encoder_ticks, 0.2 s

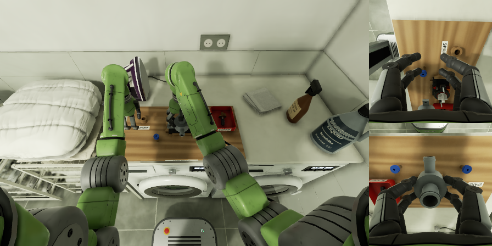R joints -25 11 62 44 110 159 44, 525 13 165, 0 0 -100, -3 100 0, 51, tips 19 -33 146, 18 33 146, -18 35 146, -18 -35 146. L joints 4 -3 76 40 62 -150 -122, 536 231 148, 0 0 -100, 100 1 0, 38, tips 18 27 146, 18 -27 147, -18 -27 147, -18 27 147. Torso joints 802. Base. Head 0 54. Camera 104 1 743, 58 0 -81, 0 -100 0
1759,2170,2756,2544,3305,3852,2551,51,19,-33,146,18,33,146,-18,35,146,-18,-35,146,2094,2014,2916,2507,2752,338,662,38,18,27,146,18,-27,147,-18,-27,147,-18,27,147,802,0,0,2048,2047,2667

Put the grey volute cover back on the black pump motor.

1780,2320,2597,2532,3365,3784,2590,36,18,-24,144,18,18,143,-18,18,143,-18,-17,142,2095,2012,2919,2507,2753,337,663,38,18,26,146,18,-27,146,-18,-26,147,-18,27,147,802,0,0,2048,2048,2667
